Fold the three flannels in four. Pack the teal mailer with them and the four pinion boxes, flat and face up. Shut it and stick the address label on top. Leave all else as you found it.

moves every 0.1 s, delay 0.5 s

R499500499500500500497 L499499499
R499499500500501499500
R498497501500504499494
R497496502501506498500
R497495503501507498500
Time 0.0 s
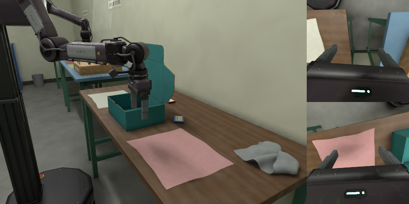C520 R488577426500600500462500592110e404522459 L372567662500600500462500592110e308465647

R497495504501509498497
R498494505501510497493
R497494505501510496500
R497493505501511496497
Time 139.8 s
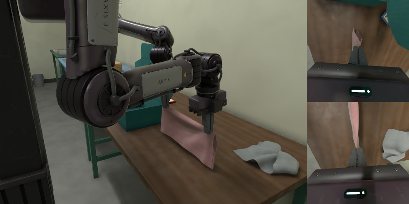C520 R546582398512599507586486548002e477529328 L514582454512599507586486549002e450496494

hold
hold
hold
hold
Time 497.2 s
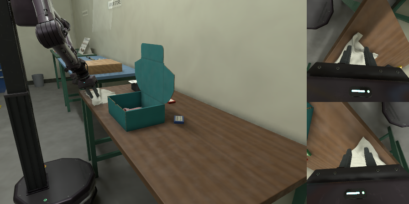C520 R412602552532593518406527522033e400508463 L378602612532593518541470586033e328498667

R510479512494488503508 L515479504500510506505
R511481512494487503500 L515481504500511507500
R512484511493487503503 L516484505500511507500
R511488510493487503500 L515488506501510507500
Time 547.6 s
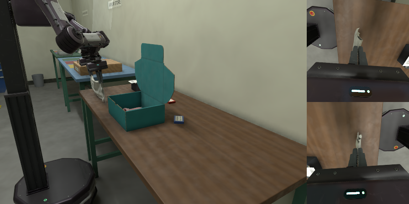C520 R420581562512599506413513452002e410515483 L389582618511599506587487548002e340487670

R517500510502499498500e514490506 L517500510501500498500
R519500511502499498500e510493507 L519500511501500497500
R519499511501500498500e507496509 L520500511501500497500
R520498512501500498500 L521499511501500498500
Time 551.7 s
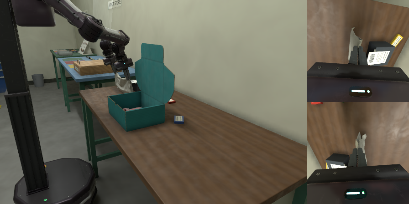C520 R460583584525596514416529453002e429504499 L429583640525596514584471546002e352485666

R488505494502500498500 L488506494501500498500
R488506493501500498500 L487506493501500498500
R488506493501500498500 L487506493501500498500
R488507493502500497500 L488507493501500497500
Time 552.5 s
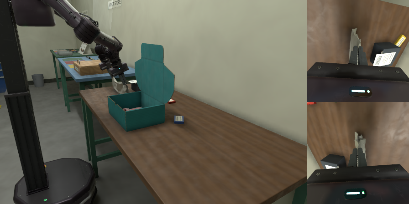C520 R454589581531594517418535455002e426505492 L423589636531594517582465545002e348487667

R487513492504500494500 L486514492503500494500
R487513493504500494500 L487513492503500494500
R487513493503500494500 L487512492504500494500
R488512493503500494500 L488512492504500494500
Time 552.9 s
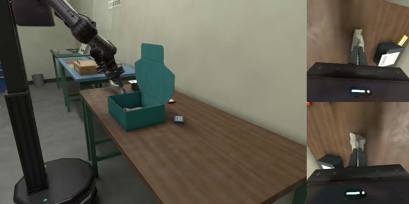C520 R449593578535592519420540456002e425505488 L418593634535592520580460544002e345489667

R488510493504500494500 L488511493503500494500
R488510493504500494500 L488510494503500494500e511503493
R488510493504500493500 L488510493504500493500e513505491
R488510493504500493500 L488510493504500493500e508510489
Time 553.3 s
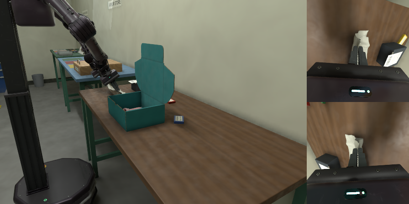C520 R443599575543587524424549458002e424504485 L412600630543587524576451542002e343492666

R488510493503500494500 L487510493503500494500e503513488
R488509494503500494500 L488509494503500494500e501514488
R489508494503500494500 L489508494503500495500e501514488
R491506495503500495500 L491507495503500495500e502512488
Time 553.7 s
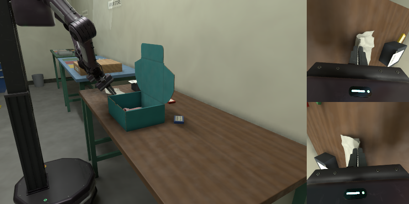C520 R438605572550582528428557461002e424505486 L407605627550582528571442540002e346494664

R494504497502500497500 L494505496502500496500e501509491
R495503497501500498510 L495503497501500498510e498507495
R496501498500500499506 L497500499501500499506e496504498
R498499499500500500511 L497499499501500500511e495503500
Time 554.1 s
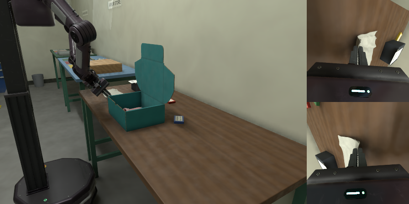C520 R433609569558575532434566463002e422508491 L402609625558575532566434537002e348499659

L498499499500500500500e494502501
R499498499500500500508 L499498499500500500518e494502502
R499497499 L499497499e494502502
R498497499500500499507 L498497499500500500510e494502501
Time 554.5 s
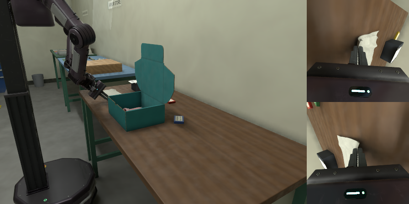C520 R430612567561571534438570465002e420511494 L399612623562571534562430535002e349503655

R496497498 L496496498e495501501
R494496497500500501500 L494496497e495501502
R492494495e504496498 L492495496499500501500e494501503
R491493494499500501500 L491493495e493499504
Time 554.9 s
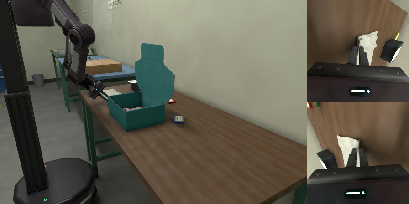C520 R429611567561571534438570465015e420510493 L398612623562571534562429534012e346504655

R491492495499500501500 L491492495499500501500e493499504
R492491496499500502505 L491491495499500502505e491498506
R493487497498500504500 L493487496498500503500e486496510
R494483497497500505508 L494483497497500505508e481493513
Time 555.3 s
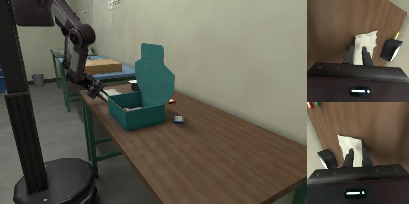C520 R428610566561571534438570465022e421510493 L397610622561571534562430534022e344505656

R495481497496501506500 L496481497496500507500e479489516
R496480498496500507504 L497480498496500507512e477488515
R499483499496500508500 L500482499495497506500e476492511
R502486499496500508503 L503486499493495506504
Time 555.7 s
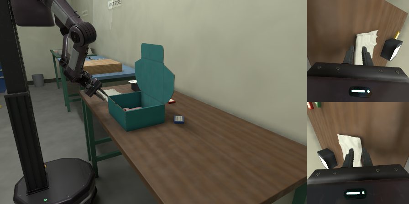C520 R424607564559573533436568464022e422508491 L393607620560573533564432536022e341504658

R505487499495500508500 L508488499492493507500
R508487499495500509504 L512488500492492507504
R510488499495500509500 L514488501492492507500e483516488
R512490498495500509503 L517488501492492507504e490522481
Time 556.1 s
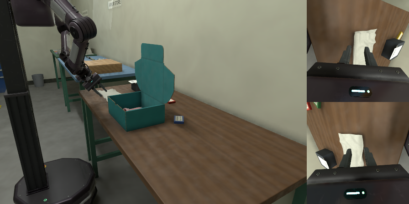C520 R422599563552580529430560461033e425503484 L392599619552580529570440539034e332500664

R513490499495499508500 L518489502492492508500e497527474
R513491499495499508503 L518491503492492508505e504528469
R512492499495500508500 L517491502492493507500e511526469
R511493499496500507504 L515492501493494506504
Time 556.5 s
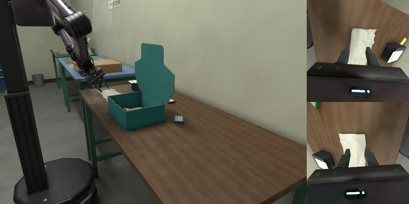C520 R425593563542588523423548458040e422500475 L395593619541588524571453552042e321501665

R509494499497500505500 L513493501495495505500
R506495499497500504500 L509495500496496504500
R502496500 L504497500498497502500
R500498500 L500498500
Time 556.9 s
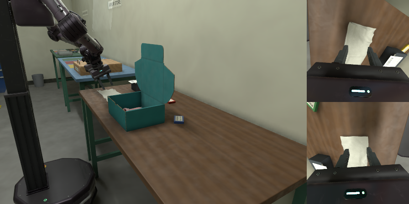C520 R430589563531593518419536455046e418503473 L402589619529594518568466565051e318512654

L499499500500500500500
hold
hold
hold
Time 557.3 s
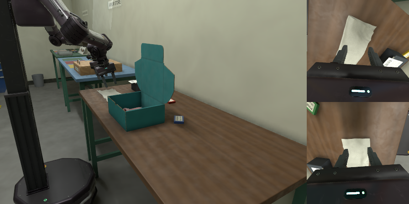C520 R435586563521597512415525453050e419505477 L409586620519598510564480574055e325519644

L499499500
R499500501
hold
hold
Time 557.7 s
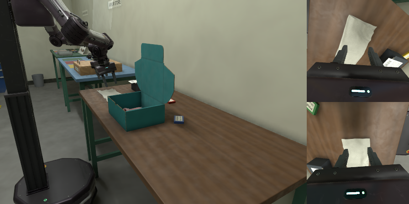C520 R436585563521597512415524453050e419505478 L410586620518598510564481575055e325519644

hold
R498500503500503501500 L498498504
R497502506500507501503 L497497508
R497504509501509501500 L495497512
R497505510501511502504 L494496515
R497505511501513503500 L494495518501500499500
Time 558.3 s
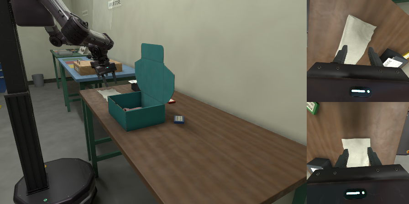C520 R436586563521597512415524453050e419506478 L410586620518598510564481575055e325519644

R496506513501513503500 L494494519
R496506514501515502500 L493494520
R496507515502516503503 L493494521500500499500
R496507516502517503500 L493494521
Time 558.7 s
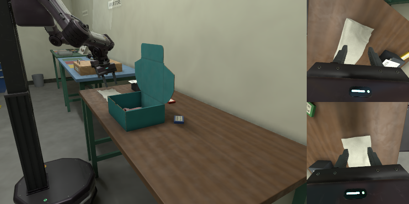C520 R435587566520597510410523463050e418508481 L409585624518598510564481575055e324519645

R495508516501517503500 L492494521
R495508516502517503500 L493494520501500499500
R496508516502518503504 L494495519
R496508516502518503500 L494495517
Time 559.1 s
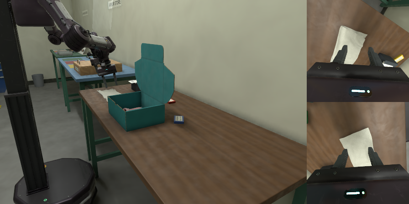C520 R434590572518598508403519484057e415513488 L406582633519598511563479574055e321516649

R495508516502517503500 L495495515
R495508515502517503500 L496496512
R495508514501516503503 L497497510
R495507513501515503500 L497498505
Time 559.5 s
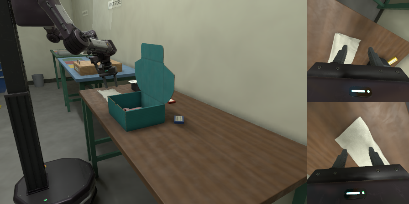C520 R433594580515599506402514511061e412518497 L404580642521597511563478574055e316513654

R495507512502515503500
R495507510501515502500
R495507510500514502500 L500499498
R494507511500514503500
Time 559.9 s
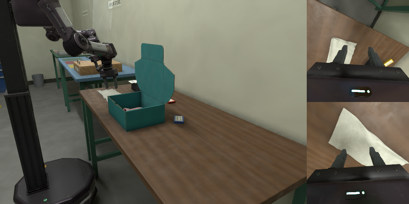C520 R431598587511599505407509537064e407521505 L402578649521597511563478574055e313510657

R494507512500514503500
R495507511500514502500
R495507510500514502500
R495507509500513502500
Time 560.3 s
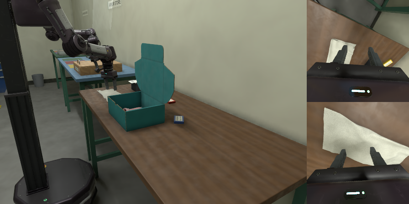C520 R429601593508600504418504557064e404523511 L401578650521597511563478574055e313510657

R496507507500511502500
R497508504500509501500
R498508503500507501500
R499508501500505501500
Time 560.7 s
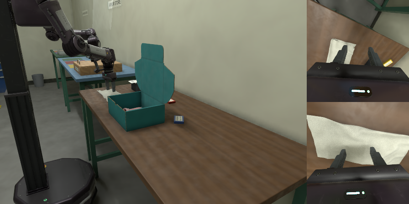C520 R427605598504600502433501574064e401523518 L402578650521597511563478574055e313510657

R499508499500503501500
R499509498500502501500
R500508499500502500500
R500507499500502500500
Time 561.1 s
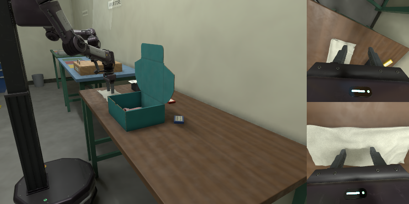C520 R425609601502600501446500584064e399523523 L402578650521597511563478574055e313510657

R499505499
R499502499500501500500
hold
R500501498
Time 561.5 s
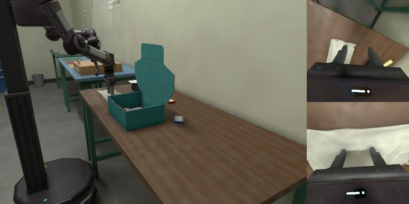C520 R425613602500600500450500586064e399523525 L402578650521597511563478574055e313510657

R500501498500500500493
hold
hold
R499501498500500500504
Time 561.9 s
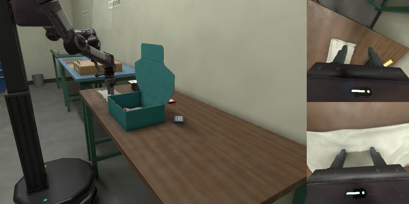C520 R425615602500600500452500587064e399522527 L402578650521597511563478574055e313510657

hold
hold
R499501498500500500493
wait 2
R499501498500500500504
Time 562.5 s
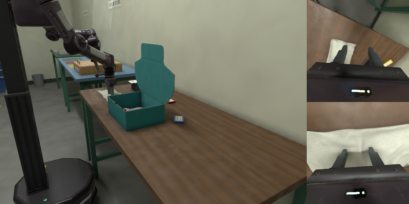C520 R425615602500600500452500587057e399522527 L402578650521597511563478574055e313510657

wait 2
R500501497500500500495
hold
R499501498500500500494
hold
